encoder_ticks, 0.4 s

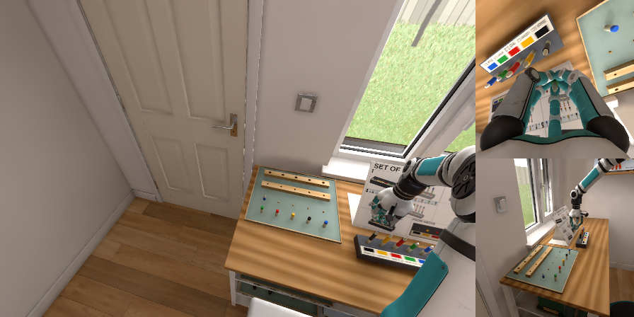R joints 21 29 102 1 49 -30, 564 -190 163, 0 1 -100, 99 15 0, 9, tips 0 -12 146, 11 -3 147, 7 10 147, -7 10 147, -11 -4 147. Torso joints 693. Base. Camera 22 209 845, 70 21 -68, 28 -96 0
2285,2378,3205,2054,2609,1707,9,0,-12,146,11,-3,147,7,10,147,-7,10,147,-11,-4,147,693,0,0,2048

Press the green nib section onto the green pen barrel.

2398,2407,3155,2049,2629,1599,0,0,-7,143,2,0,142,2,3,142,-2,3,142,-2,-1,142,693,0,0,2048
